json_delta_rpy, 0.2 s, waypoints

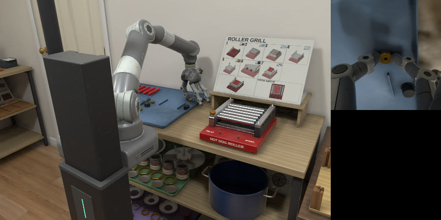R 723 136 27, 0 0 -100, -19 -98 0, 19, tips 0 -23 175, 30 108 169, 0 20 177, -30 107 170. Base. Camera -592 -725 620, 72 58 -39, 61 -79 -5

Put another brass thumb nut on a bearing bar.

{"arm": {"position": {"x": 0.1, "y": 0.1, "z": 20.8}, "rotation": {"roll": -0.1, "pitch": 0.0, "yaw": 0.0}, "grip": 0.03, "thumb": {"thumb_x": 0.0, "thumb_y": 9.9, "thumb_z": -3.2}, "index": {"index_x": 0.0, "index_y": -8.0, "index_z": 5.0}, "middle": {"middle_x": 0.0, "middle_y": -15.3, "middle_z": -5.5}, "ring": {"ring_x": 0.0, "ring_y": -8.0, "ring_z": 5.0}}}
